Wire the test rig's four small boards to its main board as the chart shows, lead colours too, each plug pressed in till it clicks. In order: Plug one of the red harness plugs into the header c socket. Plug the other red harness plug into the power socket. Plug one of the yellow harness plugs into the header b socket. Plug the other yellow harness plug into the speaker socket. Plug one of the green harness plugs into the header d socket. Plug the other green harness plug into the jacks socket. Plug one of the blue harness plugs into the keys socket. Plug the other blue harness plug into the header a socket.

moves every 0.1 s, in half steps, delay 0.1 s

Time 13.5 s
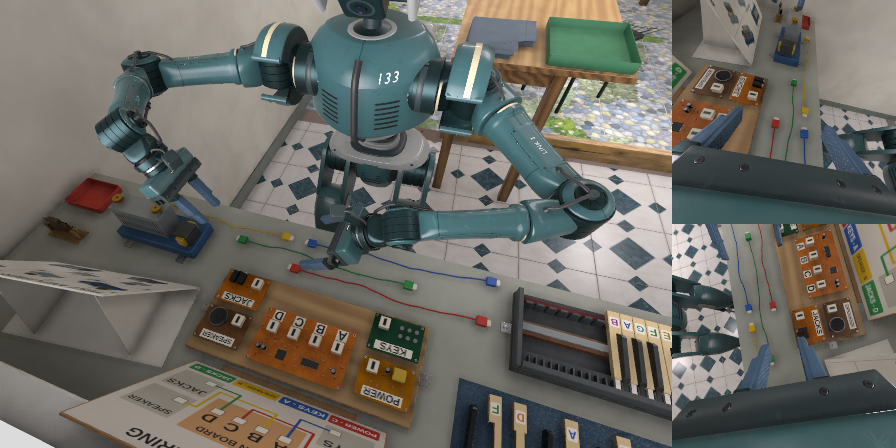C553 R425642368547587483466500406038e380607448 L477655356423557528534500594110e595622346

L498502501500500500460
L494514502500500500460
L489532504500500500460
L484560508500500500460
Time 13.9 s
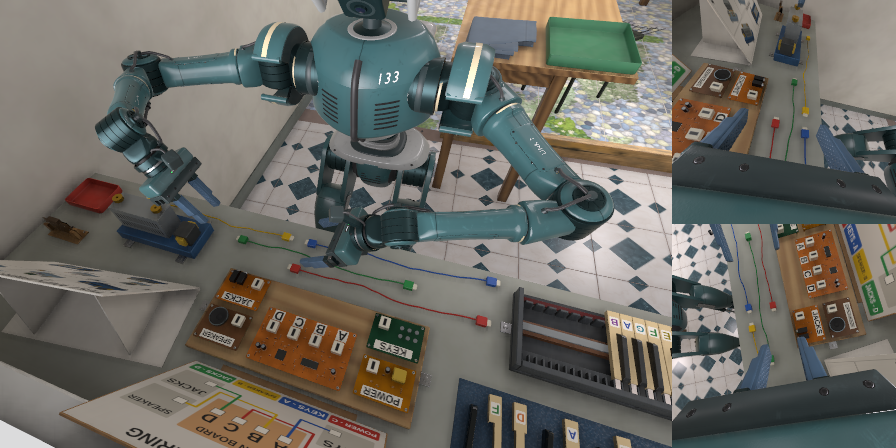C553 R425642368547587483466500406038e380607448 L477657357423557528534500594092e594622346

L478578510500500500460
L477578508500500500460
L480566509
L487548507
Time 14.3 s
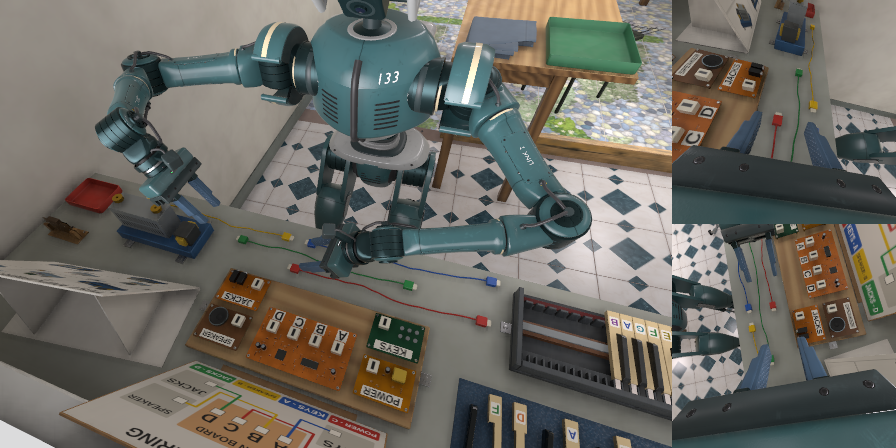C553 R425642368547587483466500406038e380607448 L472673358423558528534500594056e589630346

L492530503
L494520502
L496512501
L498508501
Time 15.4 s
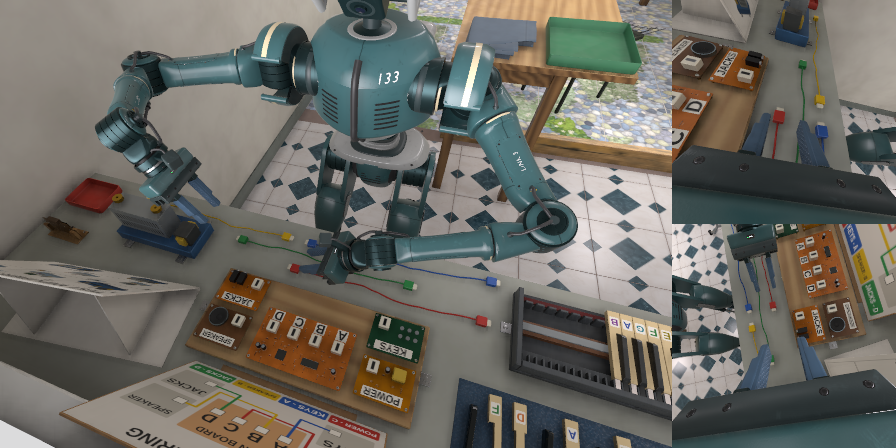C553 R425642368547587483466500406038e380607448 L470680359423558528534500594038e586635347

L464538506503498501500
L464542506
R500500500 L474536505500498500500
L486524503500498500479
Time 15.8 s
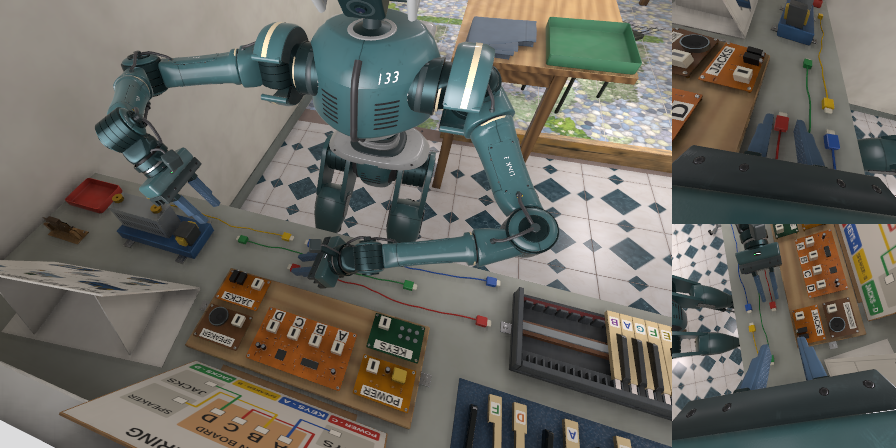C553 R425642368547587483466500406038e380607448 L463687361422557527533499594030e579640347

L496512501
hold
hold
L500500500
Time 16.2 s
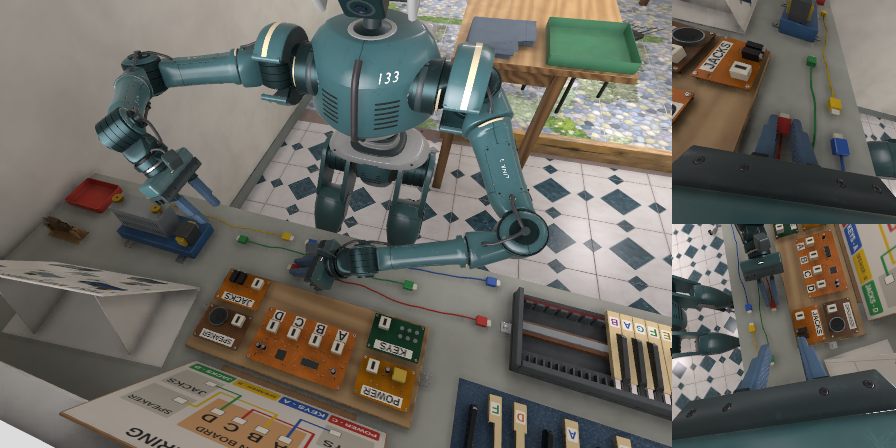C553 R425642368547587483466500406038e380607448 L461690361422557527532499595019e577641347

L498484501
L493464505499500498500
L473450525509494495500e474462480
L451450547521484488500e447468481
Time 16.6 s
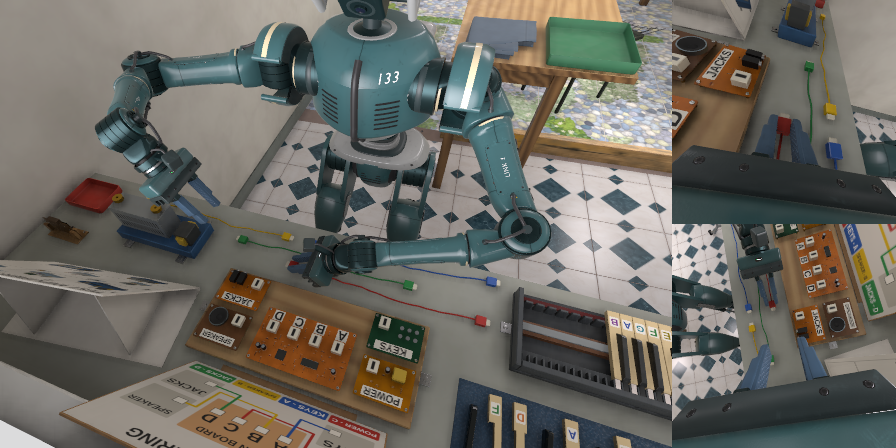C553 R425642368547587483466500406038e380607448 L460685362422557526531499595019e577639346

L438466558538468480500e435506496
L437484556550456474500e431532509
L448492544550456474500
L461490527541462479500
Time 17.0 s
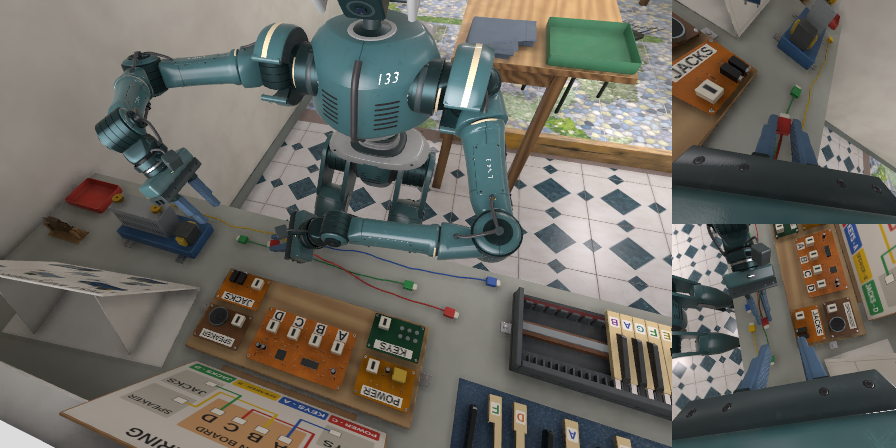C553 R425642368547587483466500406038e380608448 L448679374425561526506467594019e564639345

L479488505534470484500
L495484487533472484500
L511478464539462480500
L522476450550450474500
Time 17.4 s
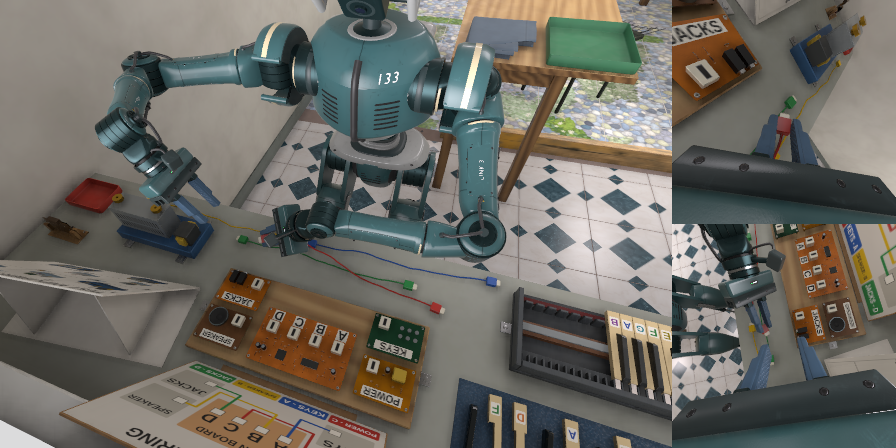C553 R425642368547587483466500406038e380607448 L444676374427564525479445581019e558641346

L532476440559442469500
L537476436562438465500
L538476434560436466500e524474489
L537476436561434468500
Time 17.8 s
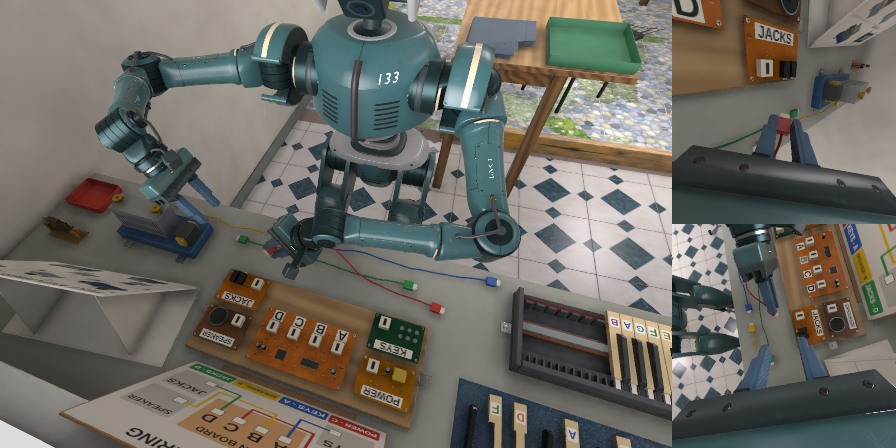C553 R425642368547587483466500406038e380607448 L451671361432570524438429533019e563639345

L536476434559432469500
L537476436558430467500
L539476435556428467500
L537476436554428468500
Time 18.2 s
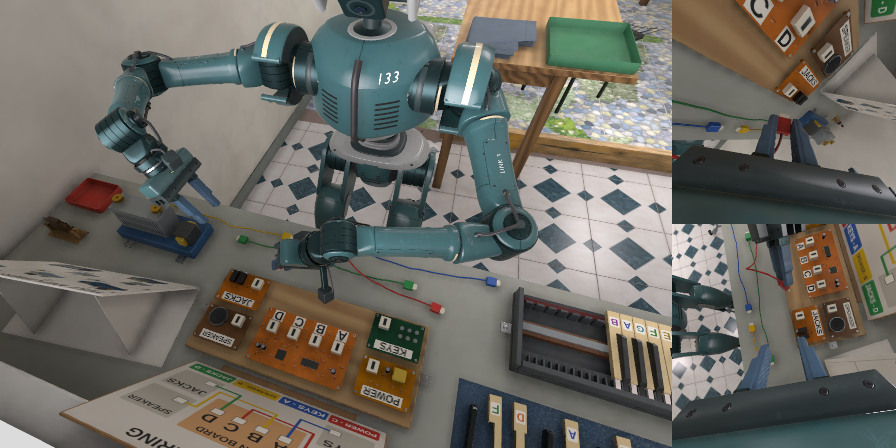C553 R425642368547587483466500406038e380607448 L459665347438575522423445467019e567634343

L535478432553426469500
L532482429551428469500
L526498423544436474500
L516514418535446479500
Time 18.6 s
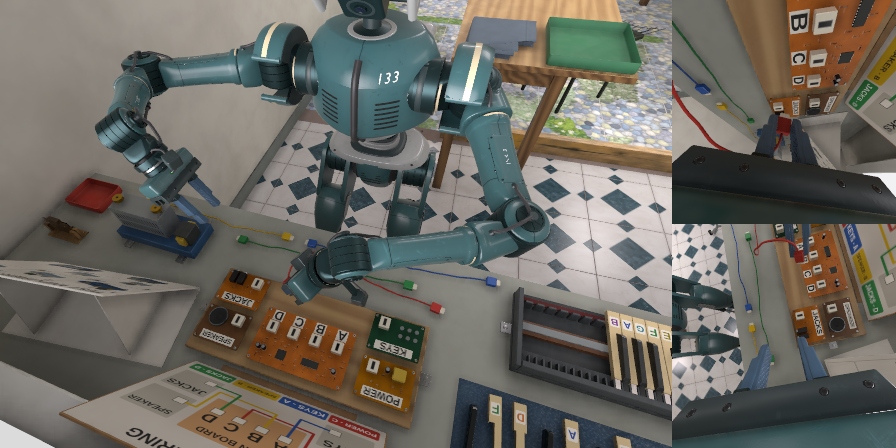C553 R425642368547587483466500406038e380607448 L466661332443580520447484417019e569628342

L501540430523464486500
L490556448510484492500
L489556470
L495542487498498501500
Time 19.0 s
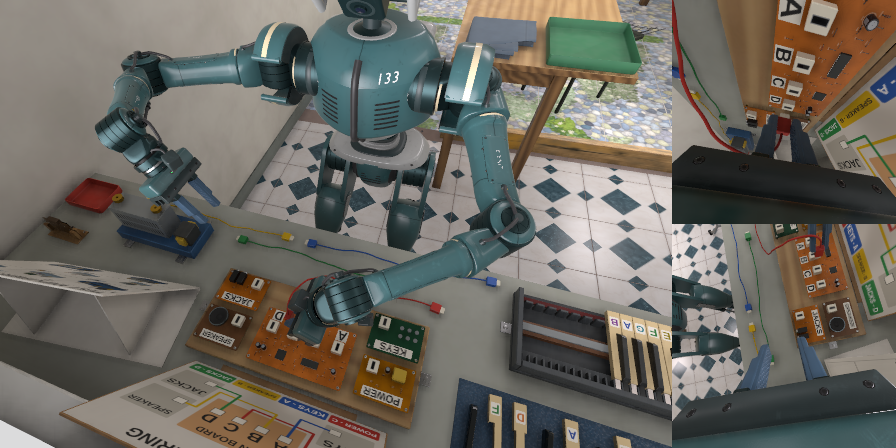C553 R425642368547587483466500406038e380607448 L466670318446582520466501406019e564628342

L499526496
L500516500
L498510501
hold
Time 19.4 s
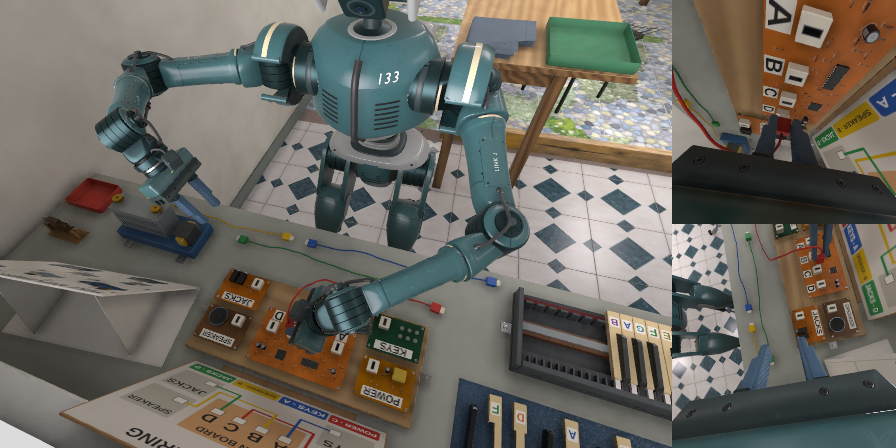C553 R425642368547587483466500406038e380607448 L466675318446582519467500406019e562631342

L500502500
hold
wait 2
L502512499502498499500
L504522499
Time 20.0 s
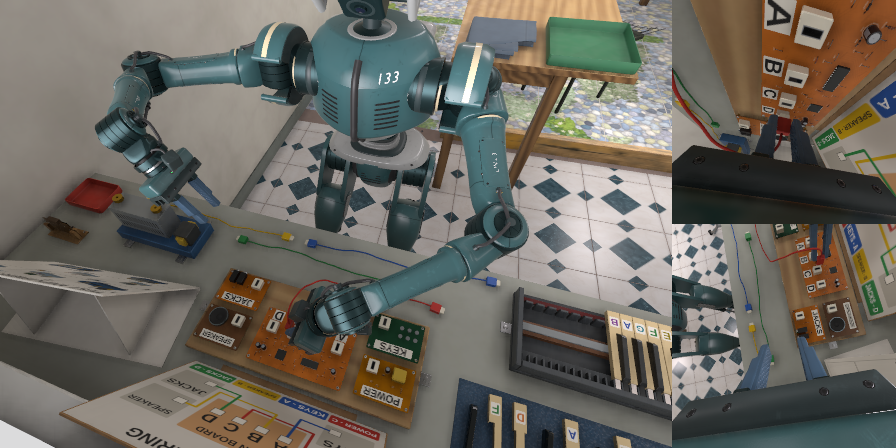C553 R425642368547587483466500406038e380607448 L466676318446582519467500406019e562631343

L504522499
L502516499
L500514500
L500514500
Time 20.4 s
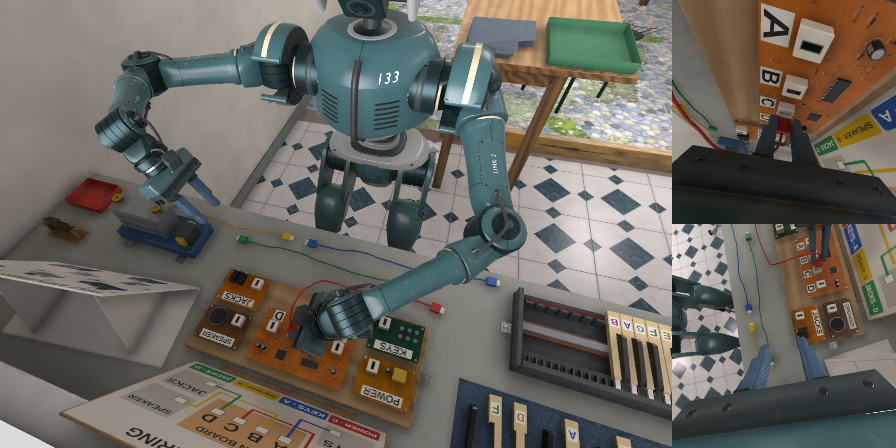C553 R425642368547587483466500406038e380607448 L466680317446582519467501405019e562633343

L500520500
L500526500
L500534500
L500540500
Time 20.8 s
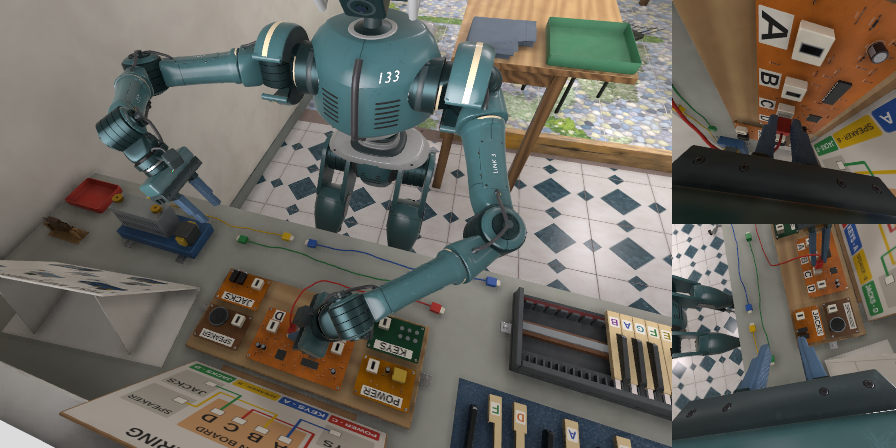C553 R426641368547587483466500406038e380607448 L467680317444581519467500405019e562634344

L501538502
hold
L500518500
L500508500
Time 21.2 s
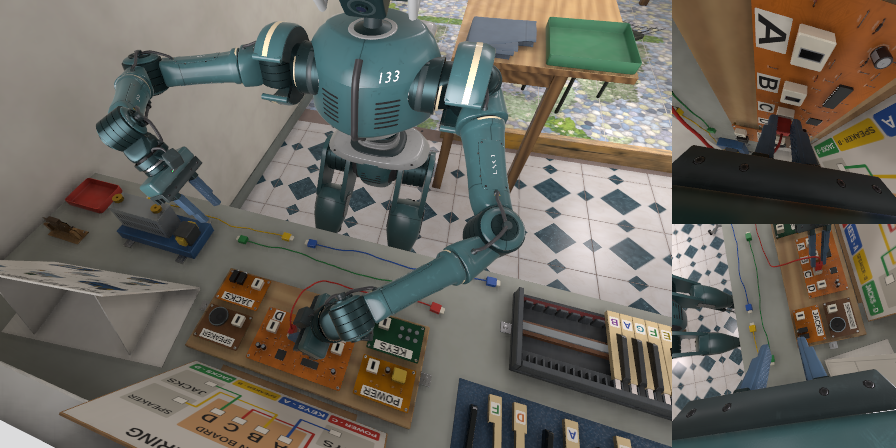C553 R425642368547587483466500406038e380607448 L466682317444580519467500406019e562635344

L500506500
hold
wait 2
L500500500500500500500
hold
